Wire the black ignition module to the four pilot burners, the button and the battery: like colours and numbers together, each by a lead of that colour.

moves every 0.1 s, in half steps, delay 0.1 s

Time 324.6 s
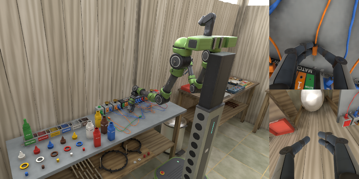C522 R657643750482590540412503453021t500480645i512519647m488519647e667656661 L502721646496600509440505420008t500515645i512490646m488489646e569655588

L501500496m500518490
L502488494i500520491m500519491
L506474492
L512458489t500482492i500516493m500515493
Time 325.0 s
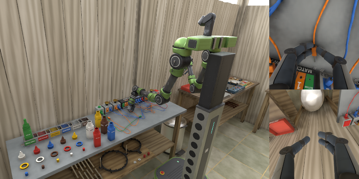C522 R657643750482590540412503453021t500480645i512519647m488519647e667656661 L502720645497600509440505420006t500513643i512490646m488489646e570655588

L516452487t500484493i500514494m500513494
L516456487
L512466492
L508482493
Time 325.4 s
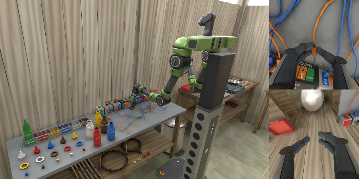C522 R657643750482590540412503453021t500480645i512519647m488519647e667656661 L504713643496600509440505420006t500513644i512490646m488489646e572656585

hold
hold
hold
hold
L501492506509508495500
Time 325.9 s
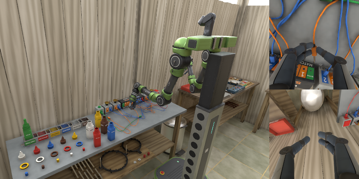C522 R657643750482590540412503453021t500480645i512519647m488519647e667656661 L505712643496600509440505420006t500513644i512490646m488489646e572656585

L499488514516516490500
L498484522523524485500
L498484524524528480500
L499484527525528479500
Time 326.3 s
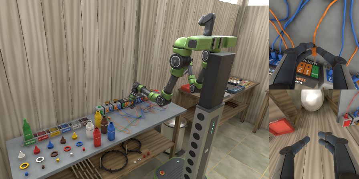C522 R657643750482590540412503453021t500480645i512519647m488519647e667656661 L505709647509597521431521431006t500513644i512490646m488489646e571656584

L499484527523528478500
L499484527523528478500
L497488529522528476500
L493504531519524479500
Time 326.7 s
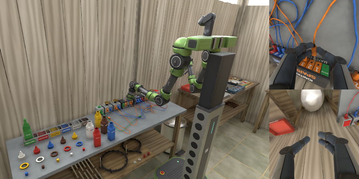C522 R657643750482590540412503453021t500480645i512519647m488519647e667656661 L505707652524592530425538446006t500513644i512490646m488489646e567655585

L489522532514518483500
L486534527509510489500
L488534518t500483492i500515493m500514493
L492524509t500480490i500517492m500516492
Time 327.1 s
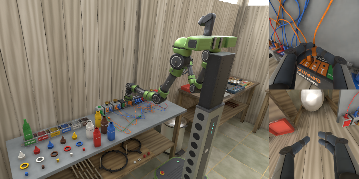C522 R657643750482590540412503453021t500480645i512519647m488519647e667656661 L503712657534588534424547455006t500513644i512490646m488489646e561653589

Lt500484493i500514494m500513494
hold
hold
hold
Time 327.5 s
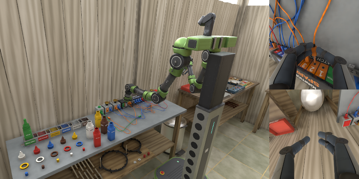C522 R657643750482590540412503453021t500480645i512519647m488519647e667656661 L502714658534588534424547455006t500513644i512490646m488489646e561653589

L494498508498502499500
L487498516
L482498522
L485500519
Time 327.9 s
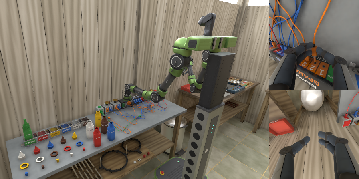C522 R657643750482590540412503453021t500480645i512519647m488519647e667656661 L501714660535588533424547455006t500513644i512490646m488489646e559651592

L490498512
hold
hold
hold
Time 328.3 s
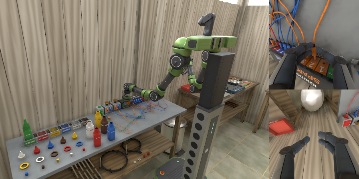C522 R657643750482590540412503453021t500480645i512519647m488519647e667656661 L499714662535588533424547455006t500513644i512490646m488489646e557650593

L494498508
L487498516
L481498523
L477498525t500482491i500516492m500515493
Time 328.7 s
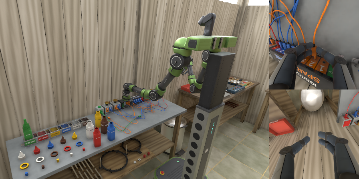C522 R657643750482590540412503453021t500480645i512519647m488519647e667656661 L498714664535588533424547455006t500513644i512490646m488489646e555648595

L477498525t500479490i500518491m500517492
L475496528t500477488i500520490m500520491
L481496523
L489496514
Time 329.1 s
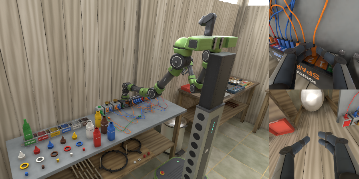C522 R657643749482590540412503453021t500480645i512519647m488519647e667656661 L496714666536588532424547455006t500512643i512489646m488488646e552645599

L496496505
L504496495
L505496494
hold
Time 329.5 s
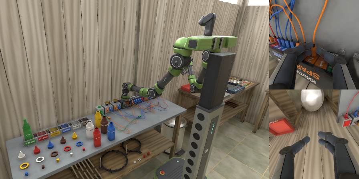C522 R657643750482590540412503453021t500480645i512519647m488519647e667656661 L496714666535588533424547455006t500512643i512490646m488488646e553647597

hold
hold
L504498498500500500500t500478489m500519491
Lt500485493i500513494m500513494
